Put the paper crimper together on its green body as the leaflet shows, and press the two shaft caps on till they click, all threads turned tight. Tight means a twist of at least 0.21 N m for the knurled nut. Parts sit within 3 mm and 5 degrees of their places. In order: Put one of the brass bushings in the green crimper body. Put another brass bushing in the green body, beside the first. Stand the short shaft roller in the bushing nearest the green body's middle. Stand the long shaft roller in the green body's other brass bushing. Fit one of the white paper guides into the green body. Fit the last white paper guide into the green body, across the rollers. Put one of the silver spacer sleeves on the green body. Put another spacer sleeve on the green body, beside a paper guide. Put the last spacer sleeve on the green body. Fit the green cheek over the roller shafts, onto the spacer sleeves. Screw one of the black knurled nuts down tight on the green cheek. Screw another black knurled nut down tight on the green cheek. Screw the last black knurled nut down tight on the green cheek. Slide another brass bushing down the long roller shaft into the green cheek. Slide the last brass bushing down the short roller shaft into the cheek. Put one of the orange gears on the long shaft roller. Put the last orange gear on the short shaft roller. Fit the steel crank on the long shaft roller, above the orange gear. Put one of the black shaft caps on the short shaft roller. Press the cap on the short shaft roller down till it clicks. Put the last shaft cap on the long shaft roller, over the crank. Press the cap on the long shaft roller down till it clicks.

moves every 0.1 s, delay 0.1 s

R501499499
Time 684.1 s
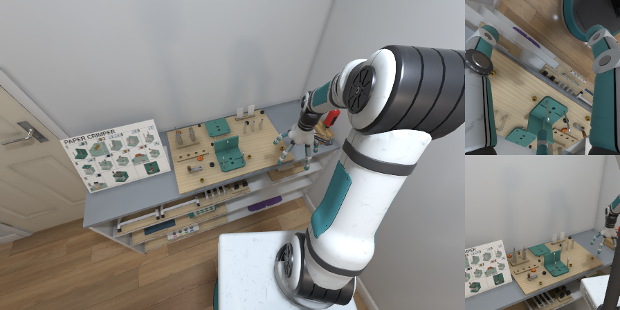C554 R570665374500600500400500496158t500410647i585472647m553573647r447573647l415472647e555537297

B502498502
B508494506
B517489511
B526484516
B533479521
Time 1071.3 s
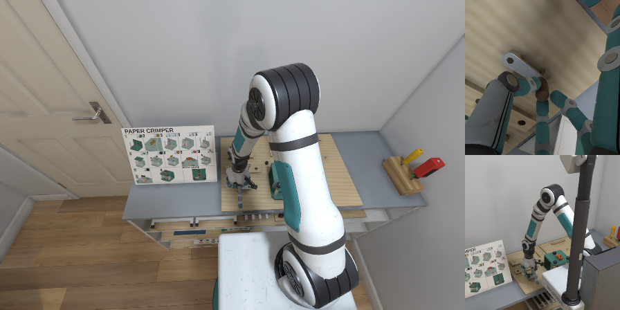C554 R510710358500600500402500522017t500483647i609465633m510514647r491513647l389464631e526554319

Rt500504498m498497498r503496497
Rt500512493i502499499m493491494r507490494l501500500
Rt500518488i498500501m490487490r511485489l504501503
Rt500514491i495501504m492490493r508488492l506502505
Ri494502505l505502504
Ri494502505l503501502
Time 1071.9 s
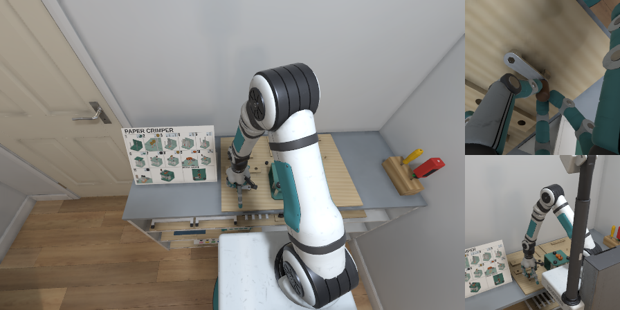C554 R510710358500600500402500522013t500485646i606465635m509512646r492511647l397466638e526554319

Ri494502505m493490493l501501501
hold
hold
R501489499
R503477499l501500500
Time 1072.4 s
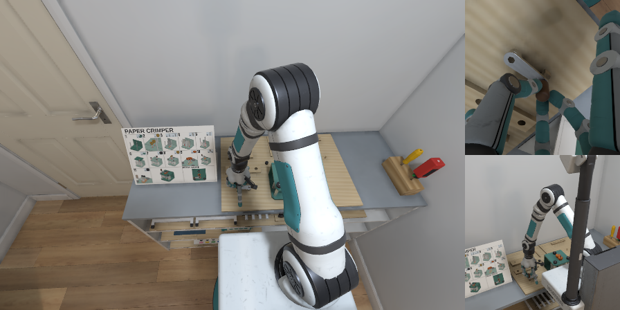C554 R510709358500600500402500522013t500485646i598468641m509512646r492511647l400468640e526554319

R510465498
R520457497t500515491r509488492
R531454496t500517490m492488492r510486490l504501502
R538456495t500519488m490487490r511485489l505502503
R542458495t500520487m490486489r511484488l506502503
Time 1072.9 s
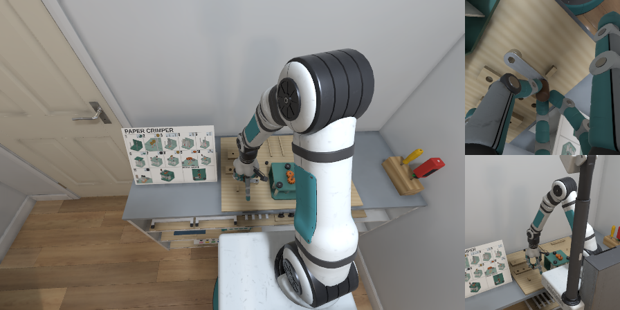C554 R519689357499600501402499522013t500485646i598468641m509512646r492511646l403469641e534542306

R544460495500501499500m490486490l505501502
R546462495l504501502
R547464494l503501502
R548469494499501500500
R546478495
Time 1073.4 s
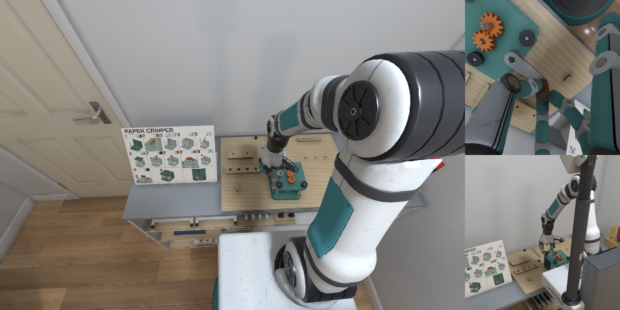C554 R543669355499600501403499523013t500485646i598468641m509512646r492511646l410471645e546532286

R532495497
R516509498
R506511499
hold
hold
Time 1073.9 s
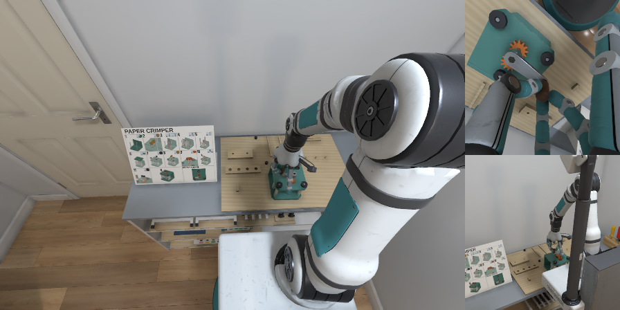C554 R554668354499600500403499524013t500485646i598468641m509512646r492511646l411471646e550532283

hold
R500500499500499498500
R499501498501498496500
R499502498
R500503499
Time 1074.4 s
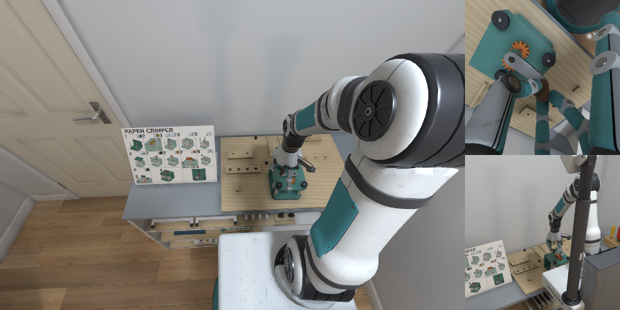C554 R554669353503600501402503522013t500485646i598468641m509512646r492511646l411471646e549532283

R501504499500500499500
R501504499
R501504499
R501504499
R501504499
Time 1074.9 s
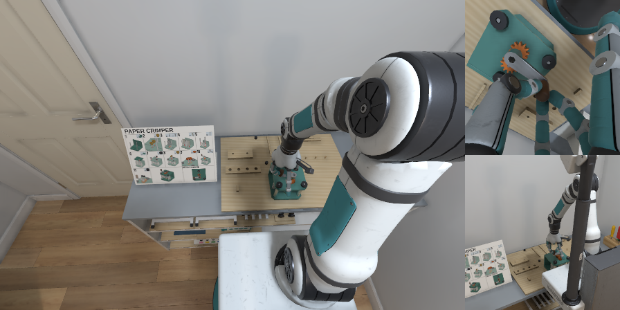C554 R554671353504600501402504522013t500485646i598468641m509512646r492511646l411471646e549532285

R501504499
R501503499
hold
R501500499
hold
hold
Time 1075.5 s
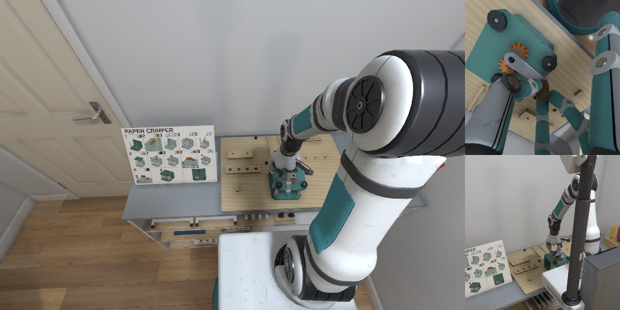C554 R554673353504600501403504522013t500485646i598468641m509512646r492511646l411471646e549533287

R500500499
R500502499
R501504499
R501504499m491487491r510484489l499500499
R501504499
R501505499
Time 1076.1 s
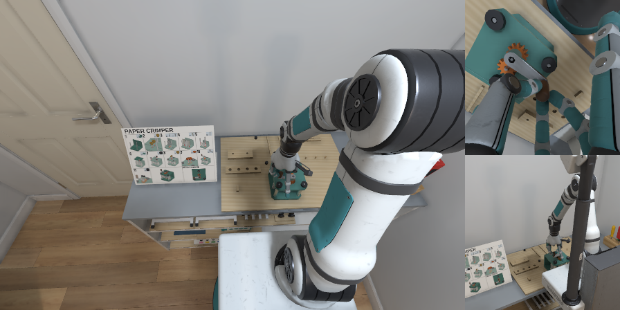C554 R554675353504600501403504522013t500485646i598468641m509512646r492511646l411471645e549533289

Rl501500500
R501501499
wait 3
Rt500511494m495493496r505491495
Rt500501500i501500500m500499500r500499500
Rt500499500m500501500r500501500
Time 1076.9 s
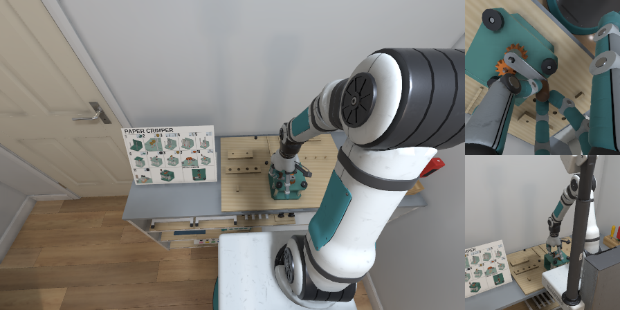C554 R554677353504600501403504522013t500485646i598468641m509512646r492511646l411471645e549534290

Rm500501499
Rt500500499m500501499r500501499
Rt500500499i499500501m501501499r499501499
Rt500496499i500500501m503504500r497504499l498499499
Rt500493500i507498495m504505501r495506500l488496494
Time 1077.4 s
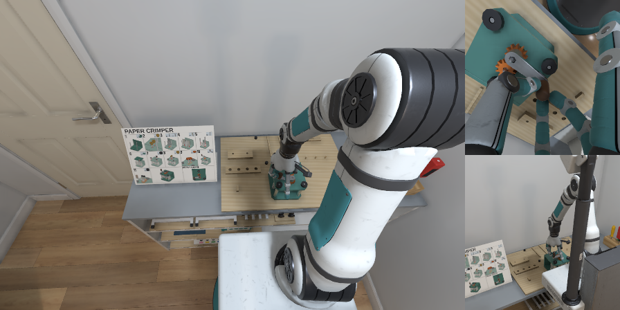C554 R554677353504600501403504522018t500483646i598468641m510514646r490513646l411471645e549534290

Rt500495501i510497492m503504501r496505501l484495491
Ri508497494r498503501l485495490
Rl489496491
Ri504499497l491497493
R501493499i505499496l493498495
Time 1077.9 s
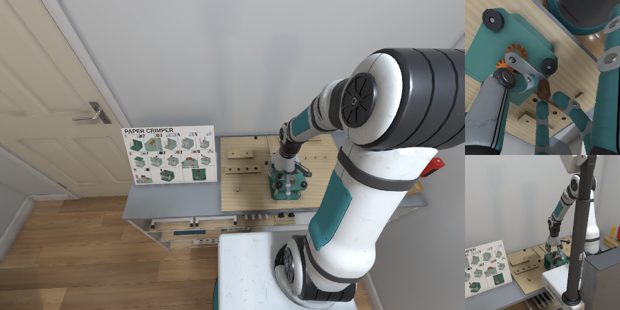C554 R554677353504600501403504522030t500477647i606465635m514518647r487518647l393465634e549534290

R501484499i505499496
R500480505500510501500i504499496l499500499
R499481514501528501500i503499497l499500499
R499487522501543501500
R498496526501550501500
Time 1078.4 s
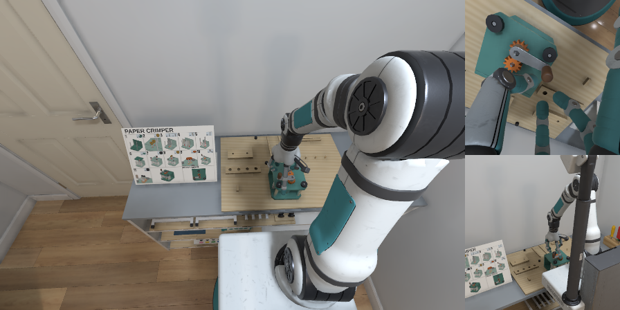C554 R554669358503600501412503548030t500477647i612464630m514519647r487518647l389464631e549532287

R498502527501553501500
R498505527502553501500
R499508527502553501500
R499510527502553501500
R498512527501554501500
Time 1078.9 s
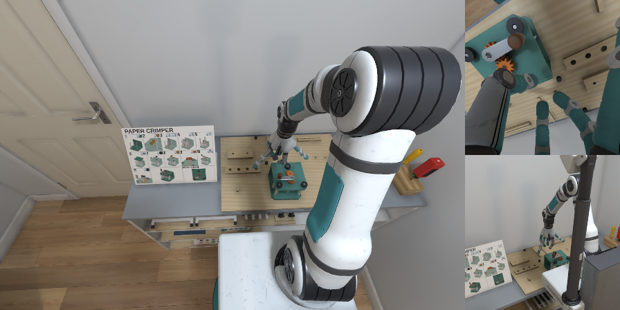C554 R552671372502600500491500600030t500477647i612464629m514519647r487518647l389464631e549537298

R498515526501554501500
R498518526501553501500
R498521526502553501500
R499527527501553500500
R499534527501553500500
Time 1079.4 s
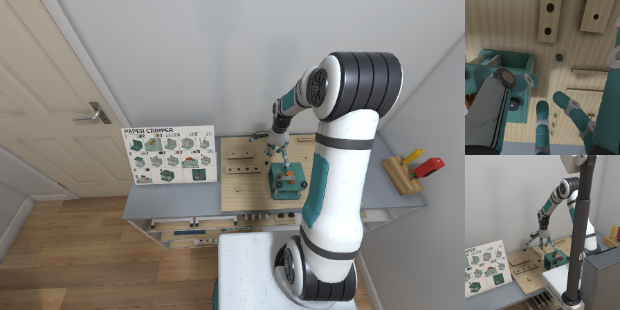C554 R551681387501600500579500561030t500477647i612464629m514519647r487518647l389464631e549546313

R499542523501547501500
R499547517501536501500
R500543510501522500500
R500533503501510500500
R500519499
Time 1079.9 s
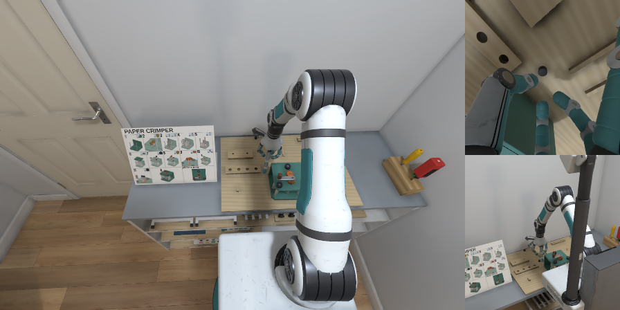C554 R550704397500600499600500499030t500477647i612464629m514519647r487518647l389464631e549562330

R501508498
R501501499
hold
hold
R501510499t500499500m501501500r499501500
R502521498
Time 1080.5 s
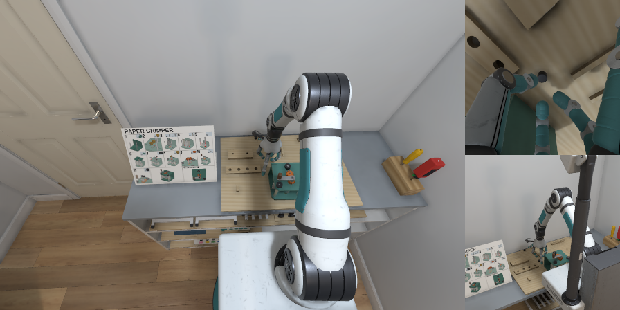C554 R550708397500600500600500498030t500477647i612464629m514519647r487518647l389464631e549565333

R502526498
R501523499
R500514499
hold
hold
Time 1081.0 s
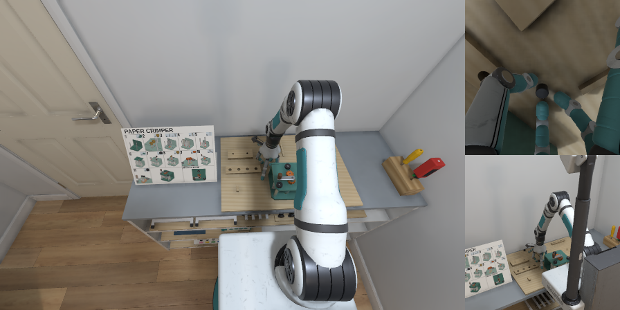C554 R550719397500600500600500499032t500476647i612464629m514520647r486519647l389464631e550573338

hold
Rt500504500m498497500r502497500
Rt500507500m496495500r504494500
Rt500510500m494492500r506492500
Rt500505500m497496500r504495500
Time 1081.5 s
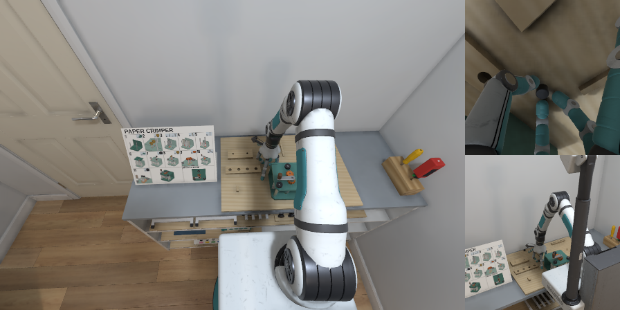C554 R550719397500600500600500499024t500481647i612464629m512516647r488516647l389464631e549573338

Rt500505500m497495500r504495500
Rt500504498m498497498r503496498
Rt500511493i496501504m494492494r507491493l501500501
Rt500517488i494502505m490488490r510486489l504501503
Rt500518489m490487491l507502505
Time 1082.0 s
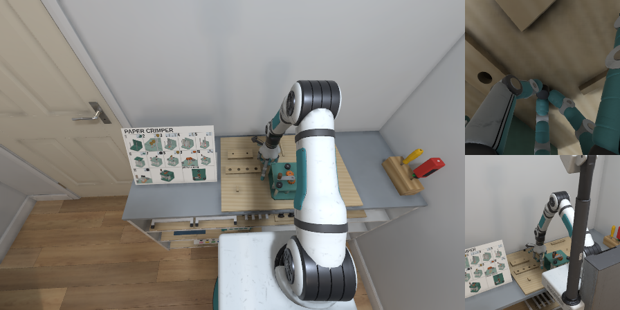C554 R550719397500600500600500499013t500487646i610465632m509512646r491512646l391465632e549573338

Rt500517489i494502505l506502505
Ri494502505m491487491r510487490l506502505
Ri494502505l506502504
Ri494502504l506502504
R501493499
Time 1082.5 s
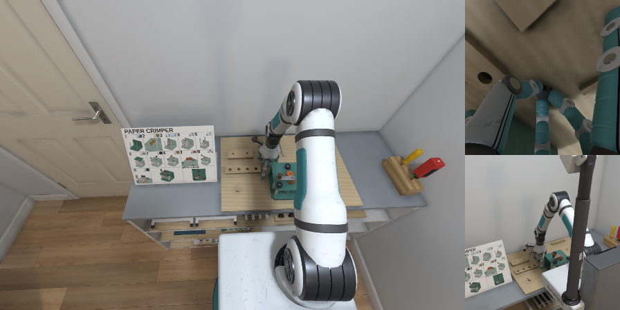C554 R550719397500600500600500499012t500487646i602467639m509512646r492512646l400468640e549573338

R501483499i497501502l506502503
R501469499i495501503r509487491
R500456499
R500446499i497501501l505502503
R501441499
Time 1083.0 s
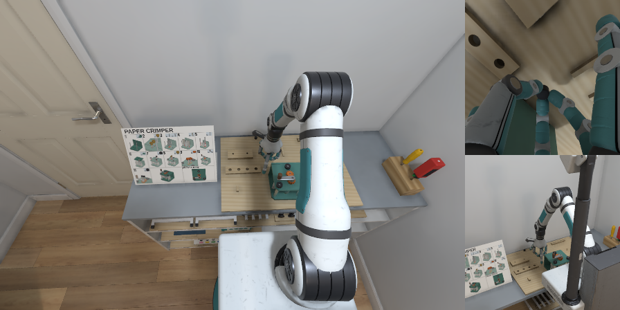C554 R550704397500600500600500499012t500487646i595469643m509512646r492512646l407470643e549565332

R503440496i498501501l504501502
R505442490i496501502m490487490
R511451478500499500500
R519465463500498500500
R525480451499497500500
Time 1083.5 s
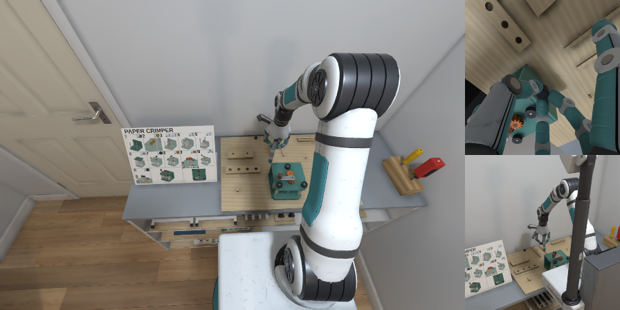C554 R554675390500600501600500500012t500487646i591470644m509512646r492512646l411471645e550547315

R528493447499497500500
R527506449499497500500
R525516453499497500500
R519522464
R510524480
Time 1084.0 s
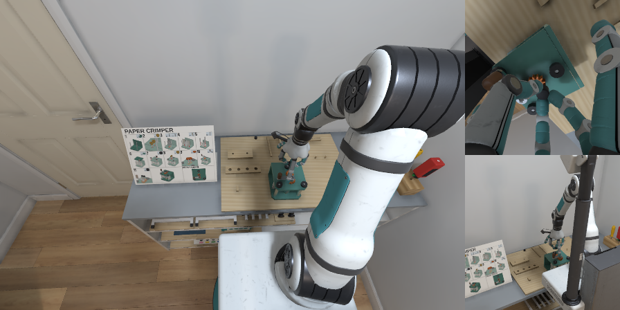C554 R567676365500600500600500505012t500487646i590470645m509512646r492512646l411471645e554537298

R503518493
R501508499
hold
hold
hold
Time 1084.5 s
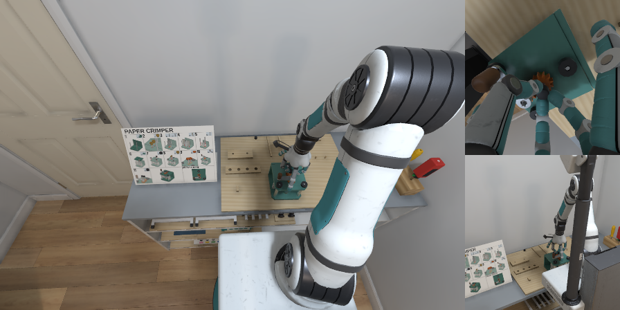C554 R568682361500600500600500505012t500487646i590470645m509512646r492512646l411471645e556539301

R500500499
R500502499500499500500
R501503498
R501503499
R501503499
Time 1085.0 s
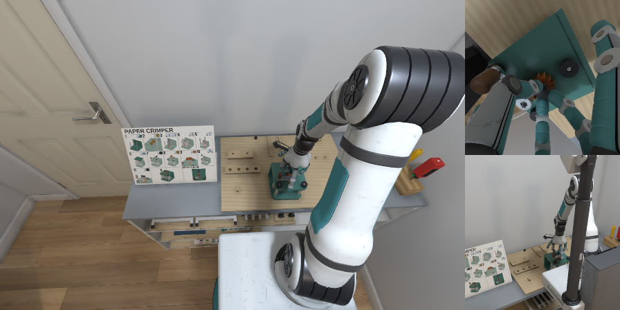C554 R568684361500600500600500506012t500487646i590470645m509512646r492512646l411471645e556539302

R500503499
R500503499
R500503499
R501502499
hold
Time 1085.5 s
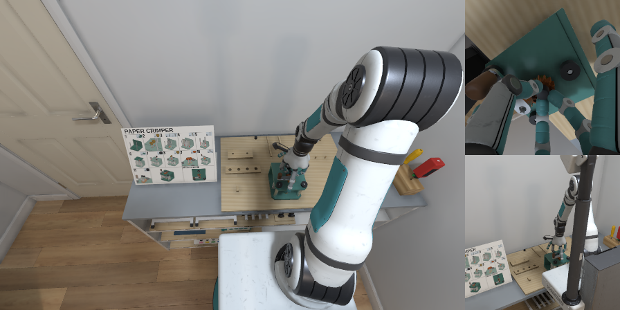C554 R568686361500600500600500506012t500487646i590470645m509512646r491512646l411471645e557540303

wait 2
Rt500509496m495494496r504493496
Rt500499500m500499500r500499500
Rm501500500r500501500
Rm500501500r500501500
Rt500500499m500501499
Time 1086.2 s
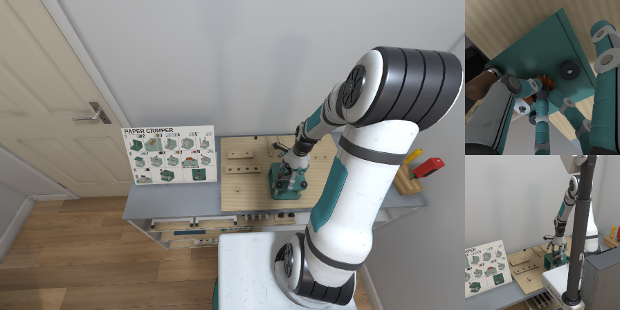C554 R568685361500600500600500506015t500485646i590470645m510512646r490513647l411471645e557540303

Rt500499499m500501499r499501499
Rt500497499m502502499r498502499
Rt500497500m502502500
Ri503499499r499502500l497499499
Rt500499501i512496493m500501501l487496493
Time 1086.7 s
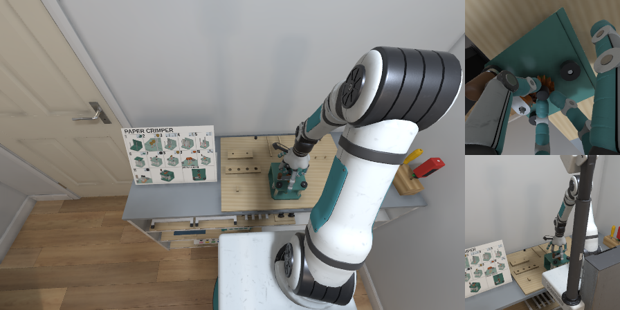C554 R568686361500600500600500506020t500482645i590470645m511515645r489515646l411471645e557540304

Rt500499501i516495490m500501501l487496492
Rt500499501i515495489l487496492
R500496499i510497492l489496491
R500493499t500499500i507498494l490497492
R500491498l496499497
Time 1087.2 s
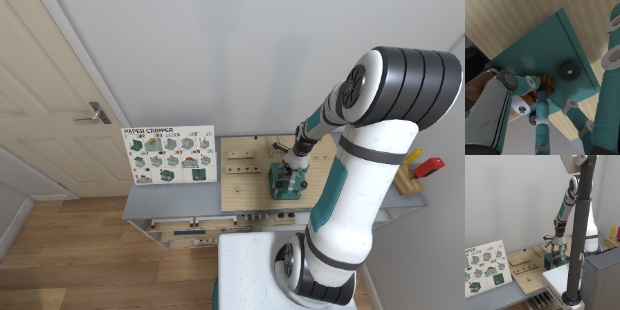C554 R568685361500600500600500506023t500481646i608465634m512516646r489516646l394465635e556540303

R501491499i503499497l494498494
R501492499l496499496
hold
hold
hold
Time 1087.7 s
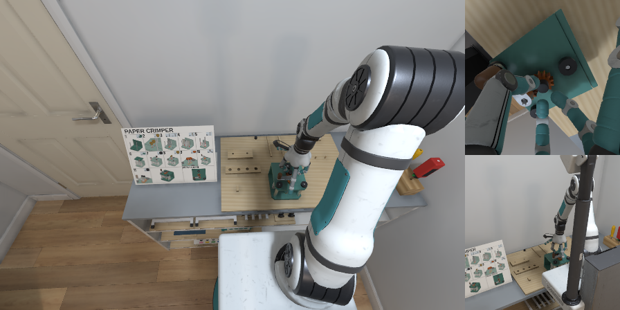C554 R568682361500600500600500506024t500480646i613463629m512516646r489516646l387464629e556538300

Rt500503500m498498500r501498500
Rt500506500m497496500r503495500
Rt500504500r504495500
Rt500505500m497496500r503497500
R500501499t500504500m497496500r503496500
R500503499t500503500m498498500r501499500
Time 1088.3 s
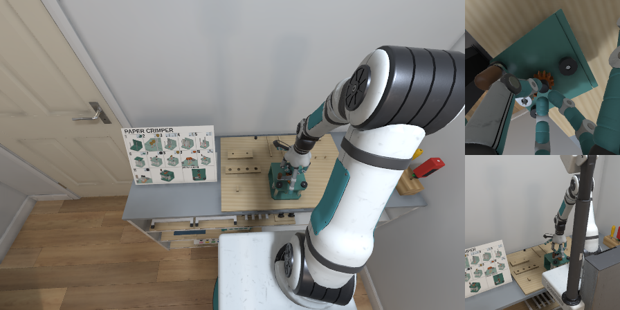C554 R568682361500600500600500506013t500485646i613463629m509512647r492511646l387464629e556538300

R501504499t500504498i499500501m497496498r503496498l502500502
R501504500t500501500i501500500m499499500r501499500l500499500
R501504500t500504498i499500501m497496498r502497498l501500501
R500505499t500504498i496501504m497496498r503497498l503501503
R500505498i496501503m497497498
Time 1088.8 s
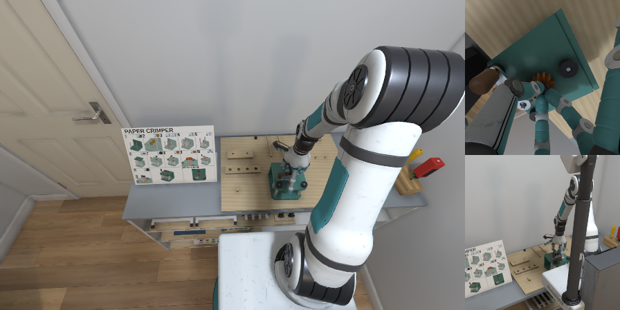C554 R568684362500600500600500506005t500490645i612464630m507508646r493508646l388463630e556539303

Rt500504498i498501502m497497498l503501503
R500500499t500504498i499501501m497496497r504497498l503501502
Rt500505497m496496497r504496497l503501502
Rt500506497i499500501m496495497r505495497l502501502
Rt500507496m495495496r505495496l506502504
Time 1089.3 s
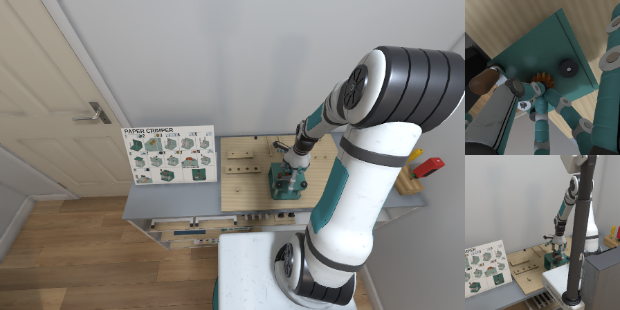C554 R568684361500600500600500506004t500491645i608465634m507508646r493508645l393465634e556539302

Ri498500502m495494496r506494496
Rt500508495i498501502m494493495r506494495l504501503
R500498499t500507496i499500501m495495496r505495496l499500500
R500493499t500500498i503499497m499500498r502500498l495499496
R500488499t500493501i504499496m503505501r498505501l492498493
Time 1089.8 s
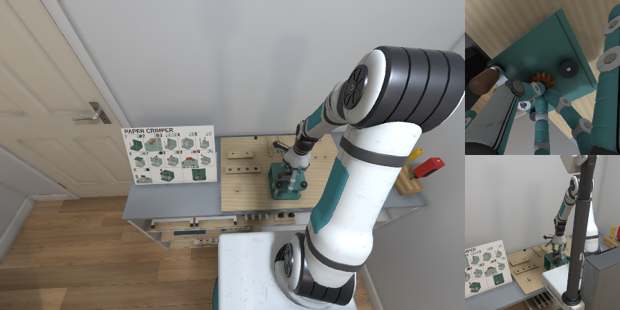C554 R568683361500600500600500506002t500493644i605466636m506507645r493507645l397466637e556539301

R500487498t500488503i506498495m504508502r496508502l491497492
R501491498i506498495
R501495500
hold
hold
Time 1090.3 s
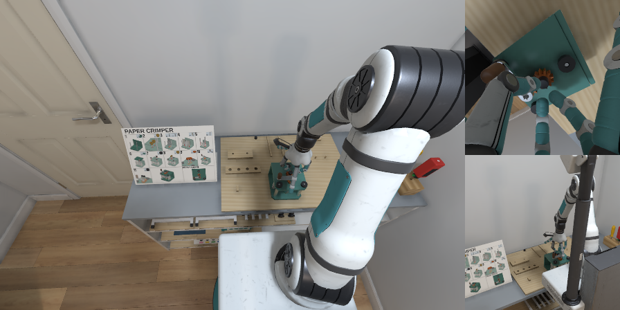C554 R568679361500600500600500506019t500482646i613463629m510514647r490514646l388463629e555537298

hold
R498498503500497500500t500497500m502503500r498503500
R495497508500493500500t500493500m504506500r496506500
R491498515499488500500t500490500m506508500r494508500
R488500521499484500500t500489500m507509500r493510500
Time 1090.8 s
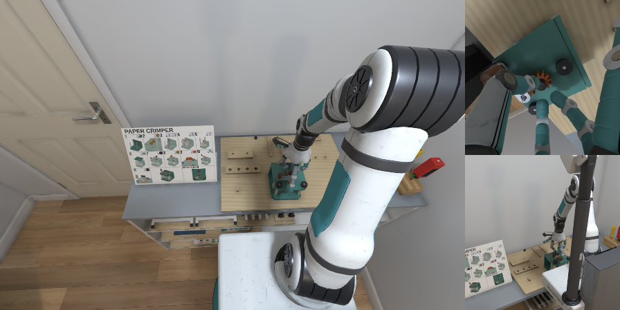C554 R567678364500600499599500513029t500477646i613463629m513518647r487518646l387463629e555538301

R485501527499479501500t500489500m507510500r493510500
R482503531499476502500t500489500m507510500r493510500
R481505533499475502500t500489500m507510500r493510500
R481505533499475502500t500489500m507510500r493510500
R481506533499474502500t500489500m507510500r493510500
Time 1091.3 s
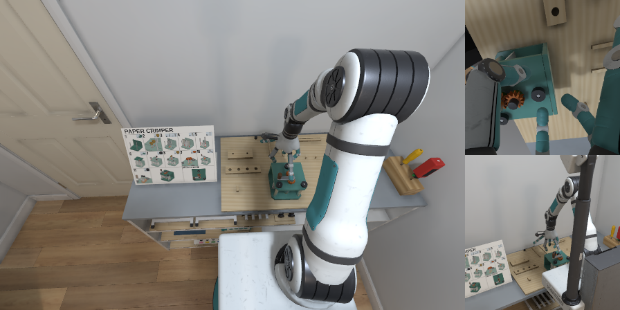C554 R558680378499600497588502548060t500461646i613463629m522530647r478531646l387463629e553544310

R481507533499474502500t500489500m507510500r493509500
R481508533500475502500t500489500m507509500r493509500
R481508533500475502500t500489500m507509500r493509500
R481509533500475503500t500489500m507509500r493510500
R482510532499475503500t500489500m507510500r493510500
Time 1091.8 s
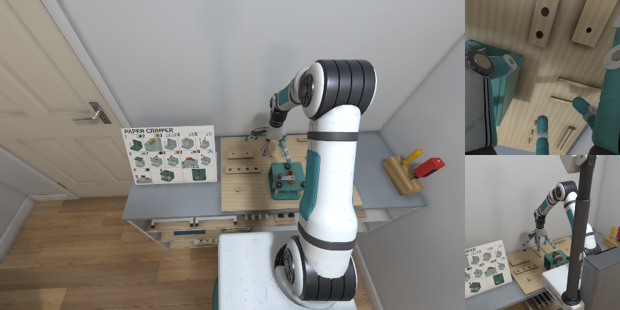C554 R548684397498600494555506583095t500444646i613463629m532545647r468544647l387463629e549554323

R482512532499475503500t500489500m507510500r493510500
R482513532500476503500t500489500m507510500r493509500
R483514531500477503500t500489500m507509500r493509500
R483516530500477503500t500489500m507509500r493509500
R484520528501478503500t500490500m507509500r493509500
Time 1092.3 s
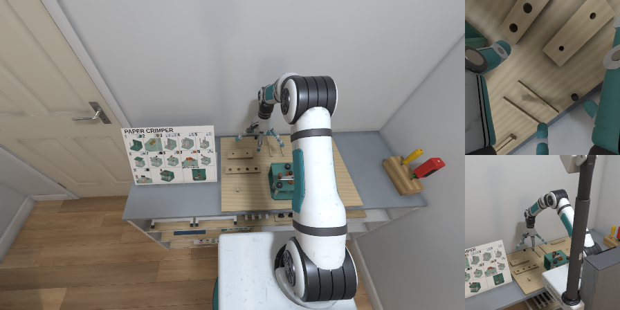C554 R537692416496599490507510599135t500424647i613463629m544561647r456561647l387463629e543575339

R486522525501480503500t500488500m507509500r493509500
R489522519500485502500t500491500m505508500r495508500
R493522513500490501500
R497518506501495501500
R500513502
